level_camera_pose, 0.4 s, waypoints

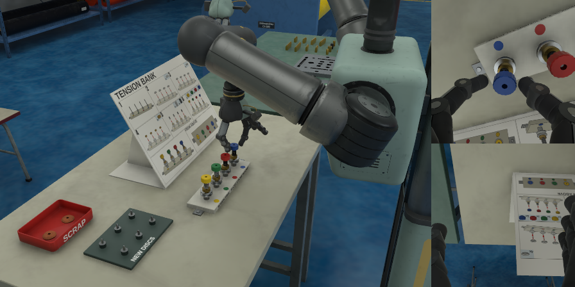R 17 398 1494, 0 100 0, -30 0 -95, 126, tips 0 -75 145, 23 74 147, 0 74 147, -23 74 147. L 50 615 1184, 2 100 2, -77 3 -64, 33, tips 0 27 145, 23 -103 129, 0 -24 146, -23 -102 129. Base. Camera 701, 0 46 89, 100 1 0
R504599623500600500470500405126t500500500i500500500m500500500r500500500 L512654546502600502423503436033t500500500i500500500m500500500r500500500 B500500500

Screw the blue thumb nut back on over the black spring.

L513654546500600504504504400031t500497499m500501500r500500499
